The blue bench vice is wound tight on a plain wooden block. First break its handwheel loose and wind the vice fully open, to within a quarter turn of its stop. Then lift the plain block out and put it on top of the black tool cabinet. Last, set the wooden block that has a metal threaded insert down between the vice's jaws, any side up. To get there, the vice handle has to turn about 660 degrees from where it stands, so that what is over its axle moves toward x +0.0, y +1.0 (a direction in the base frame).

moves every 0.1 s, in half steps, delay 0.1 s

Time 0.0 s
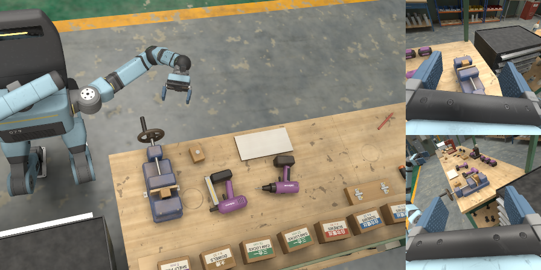C563 R359861390599507487486510401094e278942353 L526868463487507401402512514094e500938569

hold
R500498500 L500498500
R500494500e500494500 L500494500e500494500
R500488500e500486500 L500488500e500486500
R500480500e500480500 L500480500e500478500
R500474500e500474500 L500474500e500474500
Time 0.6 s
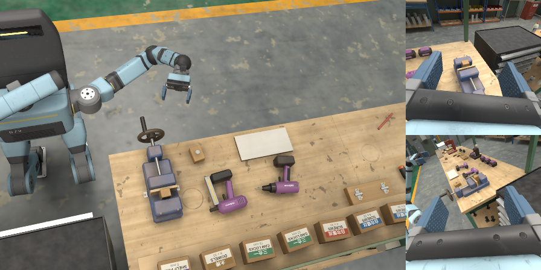C563 R359860390599507487486511401094e278940353 L526867463487507401402512514094e500937569

R500468500e500468500 L500468500e500468500
R500464500e500464500 L500462500e500462500
R500456500e500456500 L500456500e500456500
R500452500e500452500 L500452500e502454499
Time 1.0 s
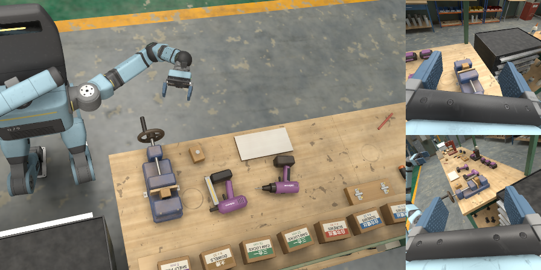C563 R359853390599507487486511401094e279933353 L526859463487507401402512514094e500930569

R500446500e500448500 L500446500e503452498
R500448500e502448499 L500448500e503452498
R498452501e500454500 L500452500e500454500
R500460500e500460500 L500460500e500460500
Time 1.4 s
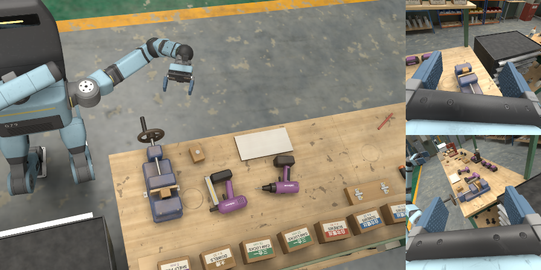C563 R359841390599507487486511401094e279922353 L526848463487507401402512514094e501919568

R500462500e500462500 L500464500e500464500
R500464500e500464500 L500464500e500462500
R500458500e500458500 L500458500e500458500
R500454500e500456500 L500454500e500454500
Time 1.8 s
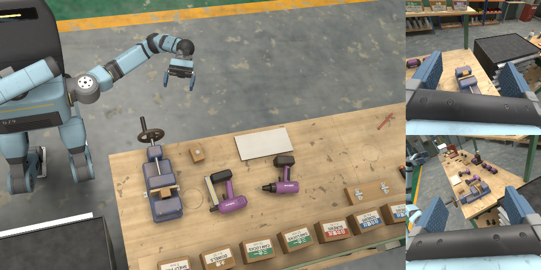C563 R359832390599507487486511401094e279913353 L526839463487507401402512514094e501910568

R500456500e500456500 L500456500e500454500
R500456500e500456500 L500456500e500456500
R500454500e500454500 L500454500e500456500
R500460500e498460501 L500460500e500458500
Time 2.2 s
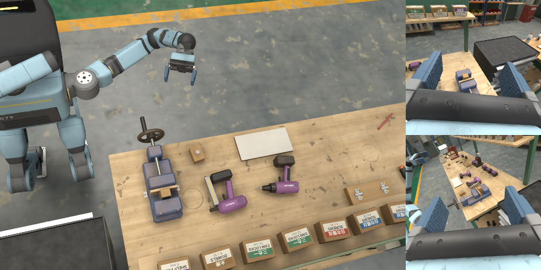C563 R359822390599507487486511401094e279903353 L526829463487507401402512514094e501900568

R500462500e500460500 L500462500e498460501
R500464500e500464500 L500464500e500464500
R500464500e500464500 L500464500e502464499
R500462500e500462500 L500462500e500460500
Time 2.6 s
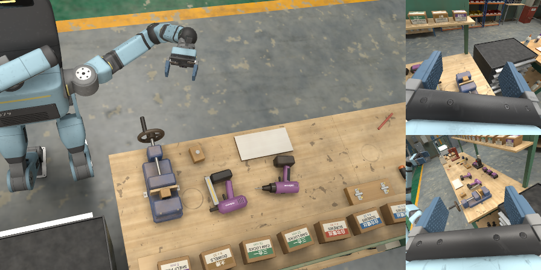C563 R359814390599507487486511401094e279894353 L526820463487507401402512514094e501892568

R500458500e500458500 L500458500e498456501
R500462500e500462500 L500462500e500462500
R500466500e500466500 L500466500e502468499
R500462500e500462500 L500462500e500462500
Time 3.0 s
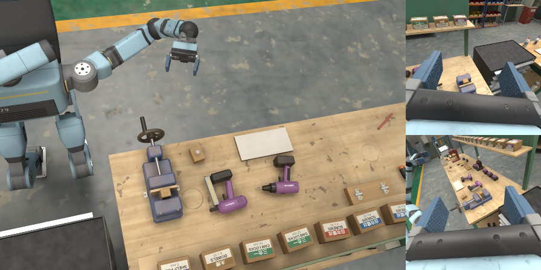C563 R359805390599507487486511401094e279886353 L526812463487507401402512514094e501883568

R500456500e500456500 L500458500e500456500
R498456501e500456500 L500456500e500456500
R500456500e500456500 L500456500e500456500
R500456500e500458500 L500456500e500456500
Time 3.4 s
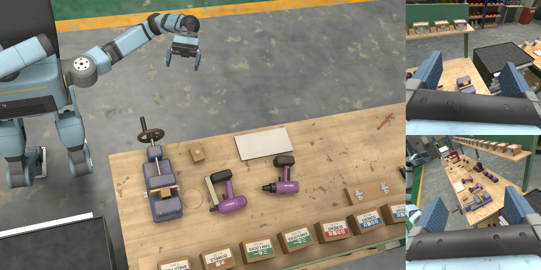C563 R359796390599507487486510401094e279877353 L526803463487507401402512514094e501874568

R500458500e500458500 L500458500e498456501
R500462500e500462500 L500462500e500462500
R500466500e500466500 L500464500e502466499
R500462500e500462500 L500460500e502462499
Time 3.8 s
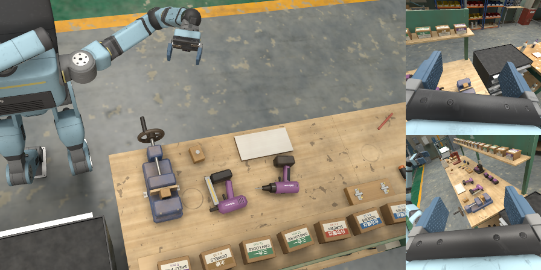C563 R359787390599507487486511401094e279868353 L526794463487507401402512514094e501865568

R500458500e500458500 L500458500e500458500
R500458500e500458500 L500458500e500458500
R500460500e500460500 L500460500e498458501
R500466500e500466500 L500468500e498464504
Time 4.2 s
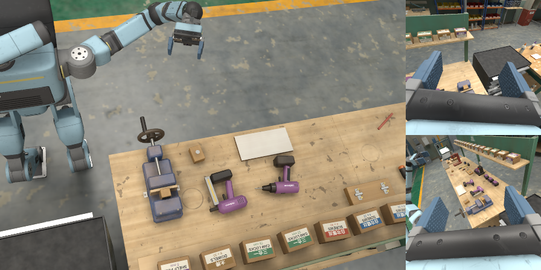C563 R359778390599507487486511401094e279859353 L526785463487507401402512514094e501856568

R500462500e500462500 L500464500e500464500
R500456500e500456500 L500456500e502458499
R500460500e498458501 L500458500e500458500
R500466500e497466500 L500466500e498462504
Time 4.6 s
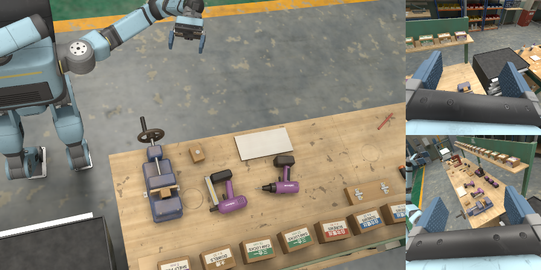C563 R359769390599507487486511401094e279850353 L526776463487507401402512514094e501847568

R500472500e497470500 L500472500e496466505
R500478500e498478501 L500478500e497476502
R500484500 L500484500e500484500
R500490500 L500490500e500490500
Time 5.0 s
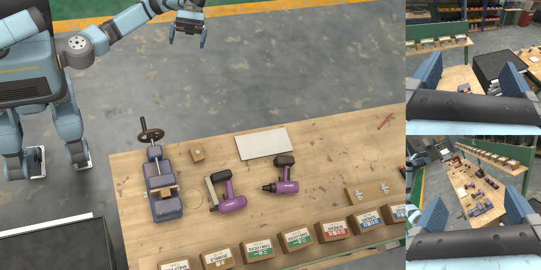C563 R359763390599507487486510401094e278843353 L526770463487507401402512514094e500840569

hold
hold
L498520487503498500462
L499542471504496502500
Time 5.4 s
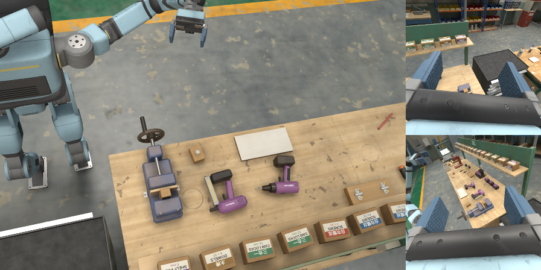C563 R359762390599507487486511401094e278842353 L526769463487507401402512514094e500839569

L498564457506496501500
L498582447508494501500
L497592442510494503500
L496594444510494503500
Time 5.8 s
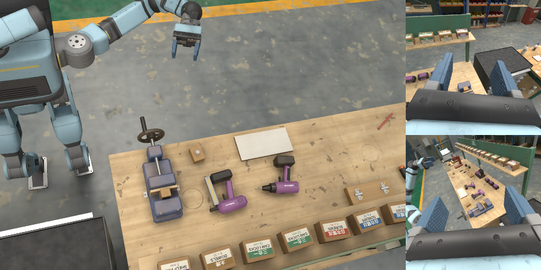C563 R359762390599507487486510401094e278842353 L525782454490511401401511511055e498839571

L494596448511492502500
L492598451511492502500
L490600455511492502500
L489602461511492502500
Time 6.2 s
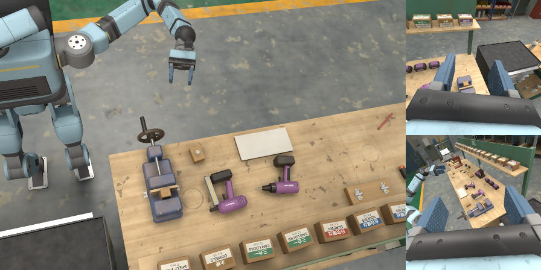C563 R359762390599507487486511401094e278842353 L524804442495519402401508507056e496837573

L488604469511492505500e492480506
L487606475511492505500e494476502
L484606482512492503500e494468502
L482608489514492502500
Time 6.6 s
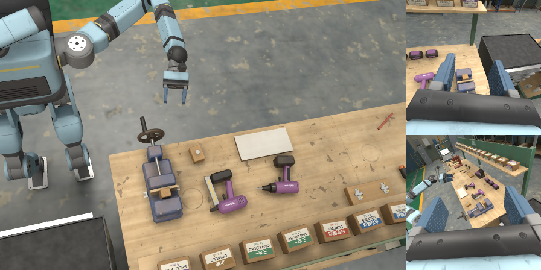C563 R359762390599507487486511401094e278842353 L521827434500526403400505501056e494832574

L478608497512492503500
L478608504512492503500
L477608512511492502500
L475606521511492502500
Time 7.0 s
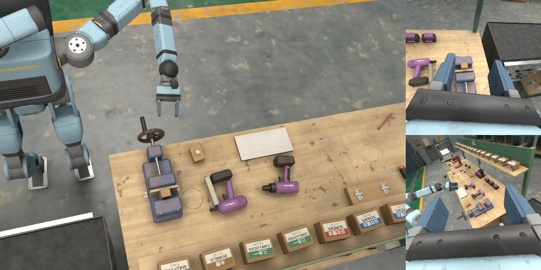C563 R359762390599507487486511401094e278842353 L517851433505535406400503495056e493822573

L473604527512492503500
L472602533512492503500
L472598540512492503500
L471596546512492503500
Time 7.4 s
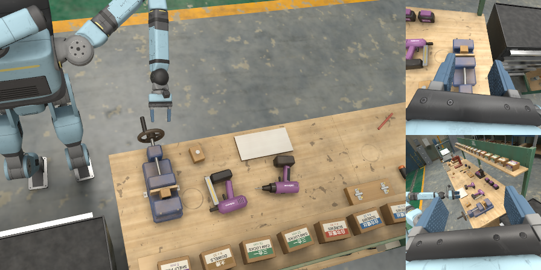C563 R359762390599507487486510401094e278842353 L511874439510543410401502489056e494807568

L471594551511492502500
L470592557511492502500
L470588561511492502500
L467584564511494505500
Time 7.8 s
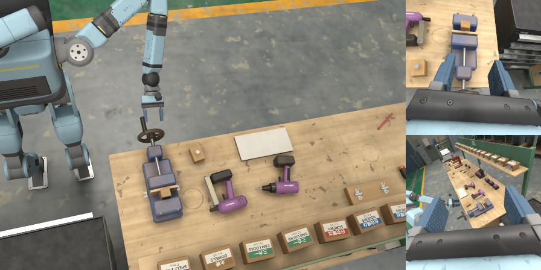C563 R359762390599507487486511401094e278842353 L504895450515550415401501483056e498800560

L466582565511494505500
L470582567510494503500
L470582567511494502500
R502500499 L470576561511494502500
